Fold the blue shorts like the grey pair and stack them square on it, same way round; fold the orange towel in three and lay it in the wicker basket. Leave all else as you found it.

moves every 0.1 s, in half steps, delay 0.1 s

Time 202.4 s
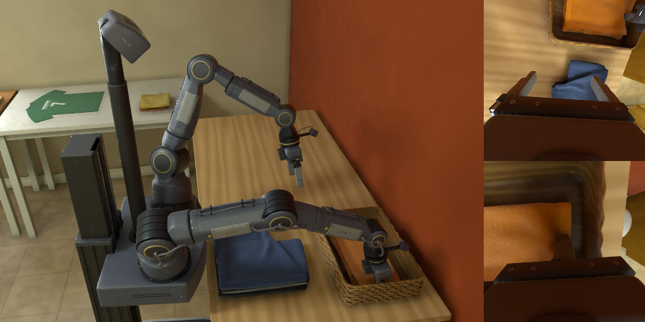C530 R604770517524597504513501401000e520681502 L542713589516597481513479403110e465620616

hold
R497494496
R497482496498500500533
R496464499
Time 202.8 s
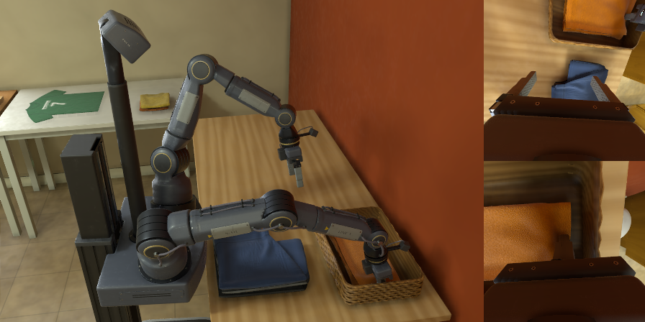C530 R604769517524597504513501401000e519681502 L542713589516597481513479403110e465620616

R494450503
R491444510
R488442514
R483446517
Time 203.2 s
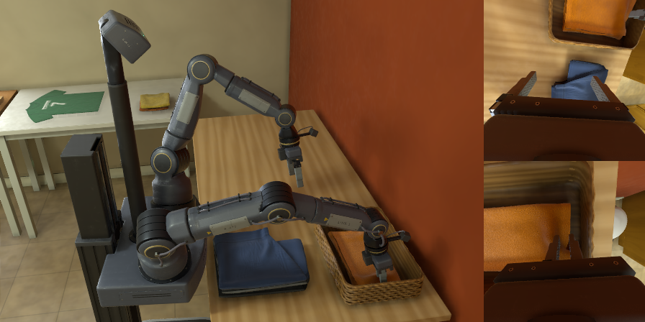C530 R603760518524597503513500401025e518674502 L542713588516597481513479403110e465620616

R481448519
R485462517
R488476512
R493490505
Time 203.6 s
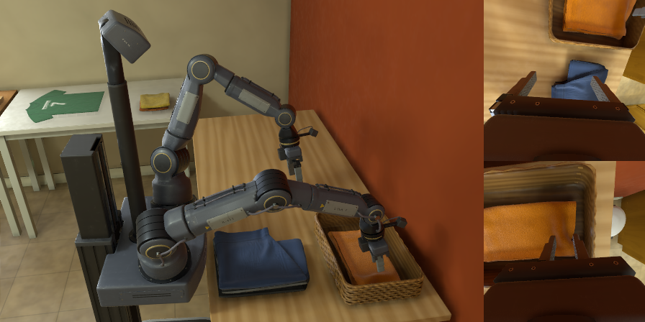C530 R600751521524597503513500401033e515665503 L542713588516597481513479403110e465620616

hold
hold
hold
R490484500500500500540
R482466499500500500540
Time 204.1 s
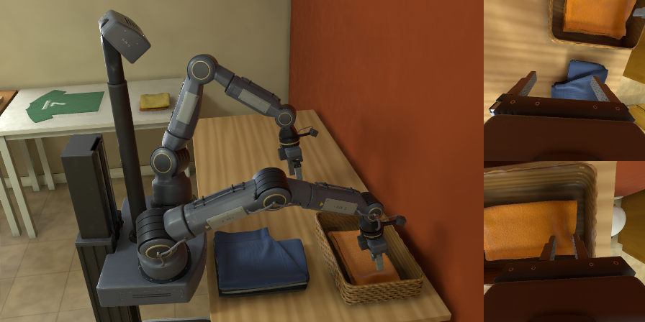C530 R600750522524597503513500401033e515664503 L542713588516597481513479403110e465620616

R473446498500500502540
R463434498500500502540
R455428498501500504540
R447428497499500504540
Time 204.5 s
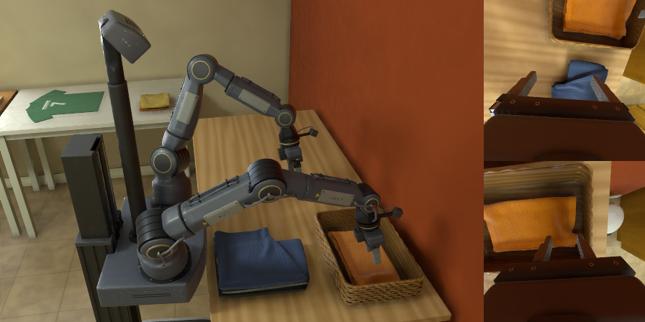C530 R595740522523597503513500401056e510655502 L542713588516597481513479403110e465620616

R441434498499500504540
R437444499501500504500
R435450497503500506500
R431452498503500506500
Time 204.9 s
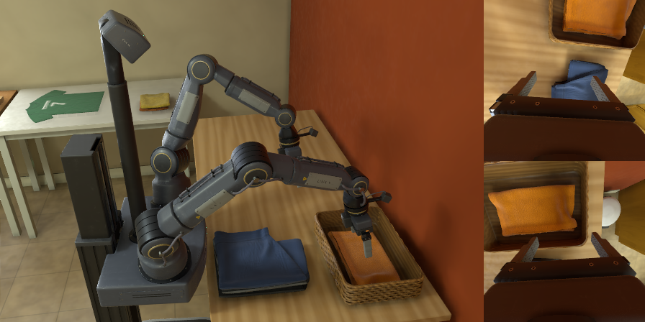C530 R584727521521598503513500401110e501641499 L542713589516597481513479403110e465620616

R429454498503500506500
R427456498
R424458497503500506500
R420460497
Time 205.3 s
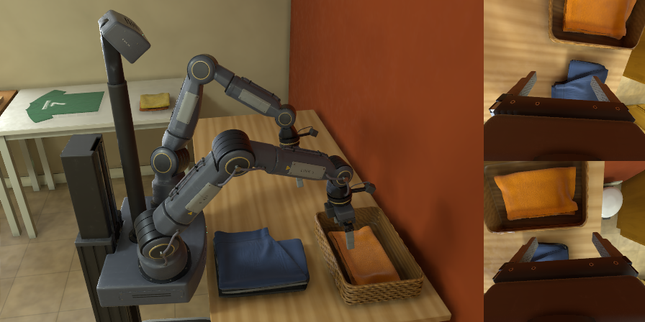C530 R569717521518598505513503401110e489630494 L542713588516597481513479403110e465620616

R418462496503500506500
R414460496
R412464495501500506500
R408466495501498506500
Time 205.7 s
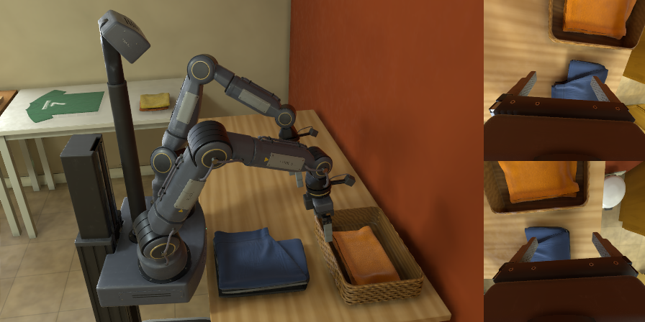C530 R553709520515599507513505401110e476622489 L542713588516597481513479403110e465620616

R404470494503500506500
R402472496503500506500
R402476495503500506500
R396478496503500506500
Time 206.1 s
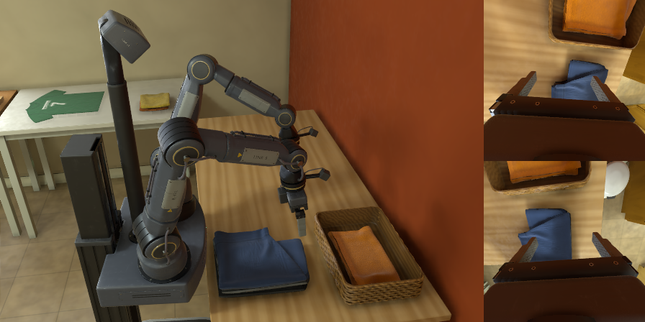C530 R533703519511599508513507401110e460617482 L542713588516597481513479403110e465620616

R393482494503500506500
R391486494
R402490495501500506500
R414494496
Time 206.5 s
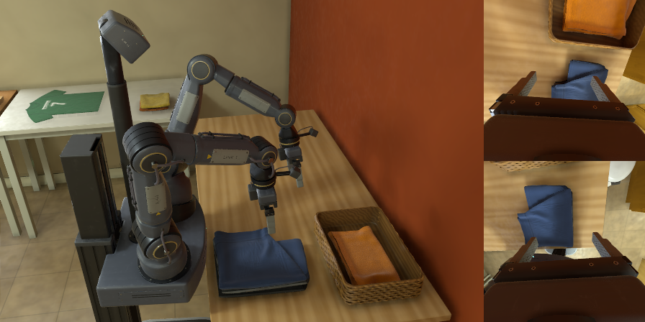C530 R511699518509599510513509401110e443616473 L542713588516597481513479403110e465620616

R435496497503500504500 L498500500
R451498498
R473498498
R490500500
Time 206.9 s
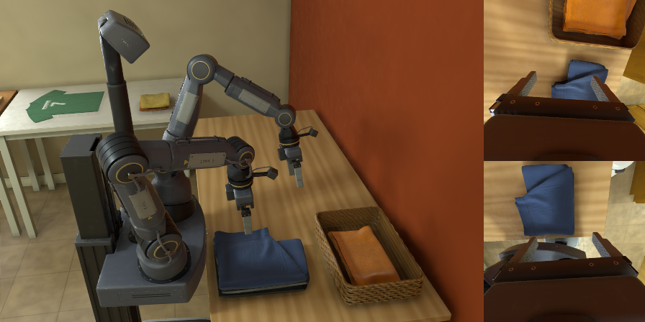C530 R497698517507599512512511401110e432618467 L542714588516597481513479403110e465620616

hold
hold
hold
hold
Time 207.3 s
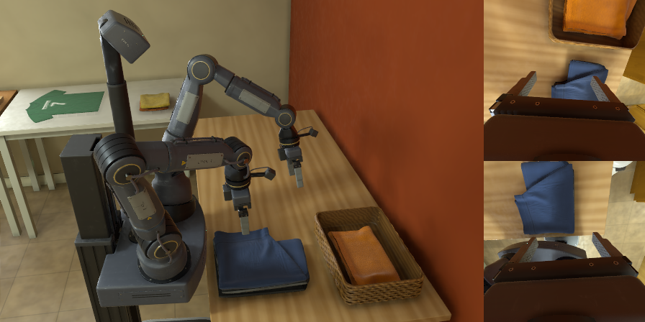C530 R496699517506599512512511401110e431619467 L542714588516597481513479403110e465620616

hold
hold
hold
hold
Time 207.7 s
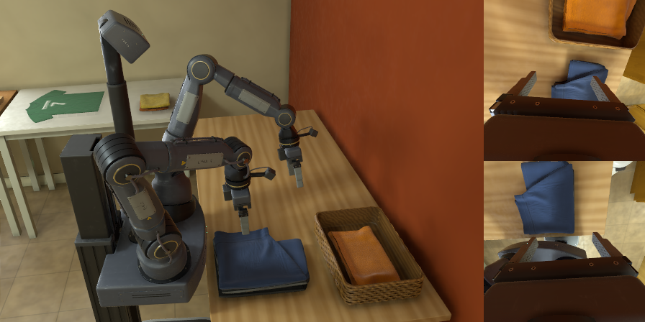C530 R496699517506599512512511401110e431619467 L542714588516597481513479403110e465620616

hold
hold
hold
hold
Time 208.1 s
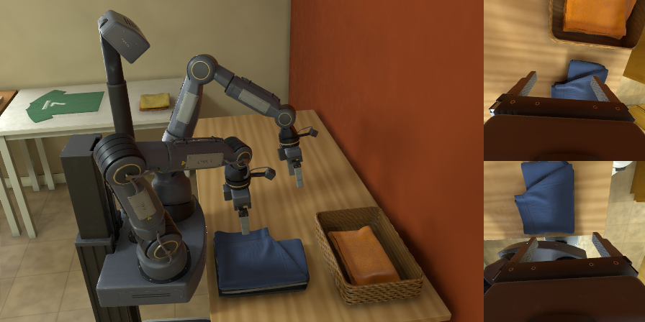C530 R496699517506599512512511401110e431619467 L542714588516597481513479403110e465620616

done
